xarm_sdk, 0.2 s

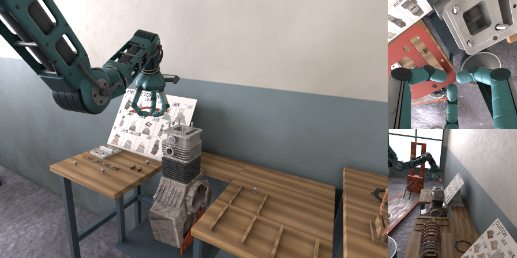R 582 116 256, 0 0 -100, -86 -52 0, 18, tips 0 -19 136, 14 8 135, -15 9 136. Base. Camera -37 -407 485, 82 47 -32, 51 -86 4
arm.set_servo_cartesian([581.7, 116.4, 256.0, -179.8, -0.1, -58.9])
arm.set_gripper_position(104)
arm.move_thumb(0.0, -18.7, 136.1)
arm.move_index(13.8, 8.0, 135.2)
arm.move_middle(-15.1, 8.7, 135.6)
base.move(0.0, 0.0, 0.0)

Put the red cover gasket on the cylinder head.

arm.set_servo_cartesian([617.1, 92.6, 250.9, -179.3, -0.6, -60.4])
arm.set_gripper_position(20)
arm.move_thumb(0.0, -16.3, 135.1)
arm.move_index(12.3, 6.8, 134.4)
arm.move_middle(-12.6, 6.6, 134.0)
base.move(0.1, 0.0, 0.0)
